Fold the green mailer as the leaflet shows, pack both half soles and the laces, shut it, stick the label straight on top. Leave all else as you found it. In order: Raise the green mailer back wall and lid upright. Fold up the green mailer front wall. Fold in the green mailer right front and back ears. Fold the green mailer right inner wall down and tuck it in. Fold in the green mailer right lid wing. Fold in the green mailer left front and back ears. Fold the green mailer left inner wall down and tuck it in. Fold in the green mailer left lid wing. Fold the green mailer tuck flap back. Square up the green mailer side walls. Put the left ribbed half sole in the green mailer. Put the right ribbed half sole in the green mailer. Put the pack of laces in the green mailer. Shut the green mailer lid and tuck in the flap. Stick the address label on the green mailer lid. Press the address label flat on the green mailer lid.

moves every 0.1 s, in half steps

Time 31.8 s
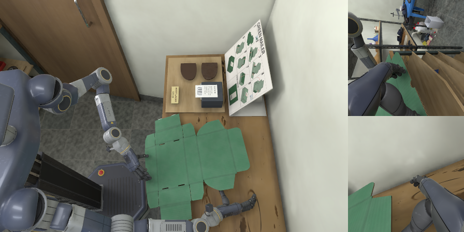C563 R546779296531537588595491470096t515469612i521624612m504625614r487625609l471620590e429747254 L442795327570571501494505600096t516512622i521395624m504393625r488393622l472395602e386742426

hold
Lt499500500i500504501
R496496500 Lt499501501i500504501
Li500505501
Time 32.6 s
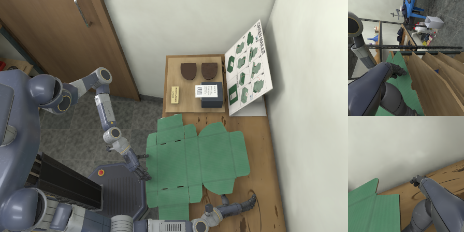C563 R546779296531537588595491470096t515470612i521624612m504625614r487625609l471620590e429748254 L442795327570571501494505600096t515513623i521401626m504393625r488393622l472395602e386741426

Li500505501
Li500505501
hold
Li500504501
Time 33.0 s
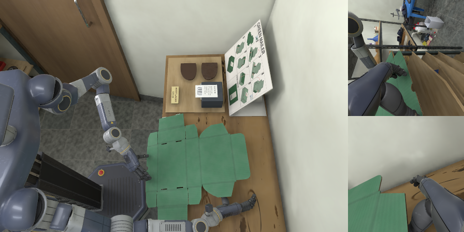C563 R546779296531537588595491470096t515469612i521624612m504625614r487625609l471620590e429748254 L442795327570571501494505600096t515513623i521404626m504393625r488393622l472395602e386741426

Li500504501
hold
L500492502
L500478502
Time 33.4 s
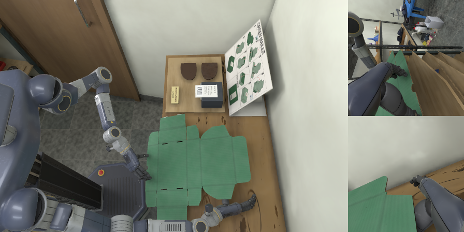C563 R546779296531537588595491470096t515470612i521624612m504625614r487625609l471620590e429748254 L442793328570571501494504600096t515513623i521406627m504393625r488393622l472395602e387741426

L504468496500500498500i499501500
L511462489501498494500i499498500
L522460484501498488500i500491498
L536460482500500484500i501489497
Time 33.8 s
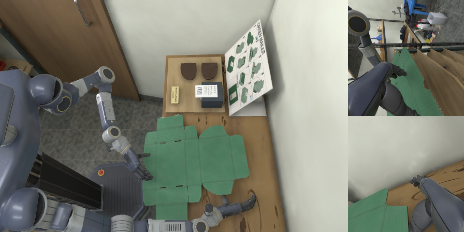C563 R546779296531537588595491470096t515470612i521624612m504625614r487625609l471620590e429748254 L447785325575566502494504600096t515513623i520402626m504393625r488393622l472395602e391740426

R496498500 L550470487499500488500i501491497
L559486496501500494500
Rt499500500 L562498503i500498500
L560500507
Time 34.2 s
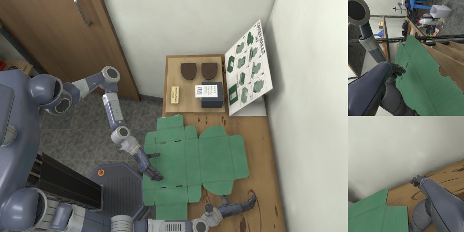C563 R546779296531537588595491470096t515470612i521624612m504625614r487625609l471620590e429748254 L460782325577563502494504600096t515513623i521394624m504393625r488393622l472395602e398737423

L546506507
Rt500499500 L530518503
L518528502
Rt501499500 L508536501
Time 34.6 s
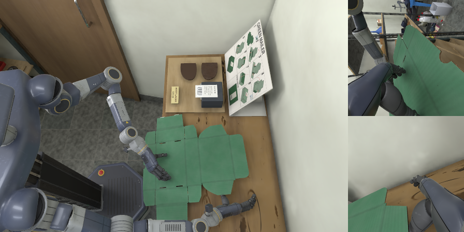C563 R546779296531537588595491470096t514469612i521624612m504625614r487625609l471620590e429748254 L467787325577563502494505600096t515513623i520394624m504393625r488393622l472395602e401737422

R492496499e497500490 L504538502
R484494498 L502538502
R484494498t501500500 L504534502t505498501i503499500
Rt501499499 Lt508497502i504499500
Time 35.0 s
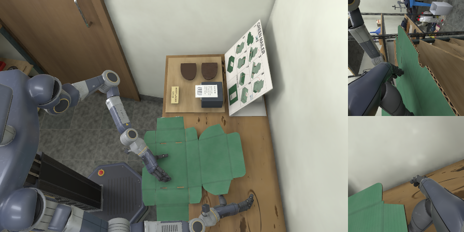C563 R543778296531537588595491470096t513471613i521624612m504625614r487625609l471620590e426750251 L467790325578562501494506600096t506514621i514395624m503393625r488393622l472395602e398741420

Lt512497502i506499500
Rt503498498 Lt514496502i508499500
Rt504498498 Lt516496502
R488496497500502498500t504498498 Lt514496503i509499501
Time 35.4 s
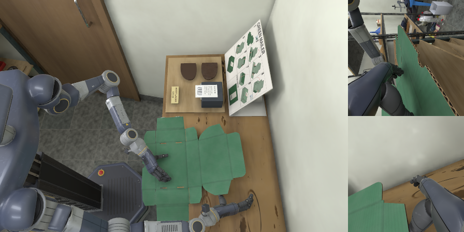C563 R542778296531537588595490470096t513470612i521624612m504625614r487625609l471620590e426750251 L467790325578562501494505600096t507514621i515394623m503393625r488393622l472395602e398741420

R466486496501506494500t504498498 L506524505t510492504i507503502m501502501
R450480499501506494500t504496498 Lt508493504i506503502
R443476504503502494500t504496497 Lt509494503
R444476514503494492500t504494496 Lt509496502i507502501m501501500
